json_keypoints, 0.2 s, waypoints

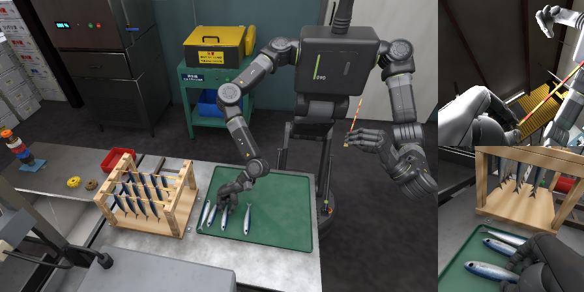R 593 -358 19, 42 -2 -91, -4 -100 0, 6, tips 15 31 124, 18 61 125, 6 44 69, -9 40 61, -21 40 55. L 452 26 331, -38 -91 -18, 19 11 -98, 0, tips 15 -39 124, 21 -54 126, 4 -51 125, -13 -47 121, -27 -49 109. Base. Camera 1118 -204 876, -70 -21 -68, -23 97 -7
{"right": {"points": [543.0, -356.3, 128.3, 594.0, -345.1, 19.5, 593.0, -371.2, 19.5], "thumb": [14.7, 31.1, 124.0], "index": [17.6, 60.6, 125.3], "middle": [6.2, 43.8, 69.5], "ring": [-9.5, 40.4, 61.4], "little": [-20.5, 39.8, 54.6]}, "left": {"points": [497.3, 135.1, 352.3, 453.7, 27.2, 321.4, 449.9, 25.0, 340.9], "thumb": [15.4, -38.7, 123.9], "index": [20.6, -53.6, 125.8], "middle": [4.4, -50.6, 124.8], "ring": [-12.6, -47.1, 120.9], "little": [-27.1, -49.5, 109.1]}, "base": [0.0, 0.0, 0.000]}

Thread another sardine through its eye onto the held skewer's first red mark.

{"right": {"points": [530.9, -348.1, 161.9, 574.4, -320.4, 53.1, 575.7, -340.1, 50.4], "thumb": [17.4, 40.9, 121.1], "index": [17.1, 51.5, 122.2], "middle": [6.2, 43.8, 64.8], "ring": [-10.0, 40.3, 58.2], "little": [-20.5, 39.8, 52.3]}, "left": {"points": [496.8, 135.5, 352.3, 453.4, 27.5, 321.6, 449.5, 25.3, 341.3], "thumb": [14.3, -54.4, 117.6], "index": [19.8, -43.8, 122.0], "middle": [4.1, -46.5, 123.0], "ring": [-12.1, -45.0, 119.9], "little": [-27.1, -49.4, 109.1]}, "base": [-0.1, 0.9, 0.001]}
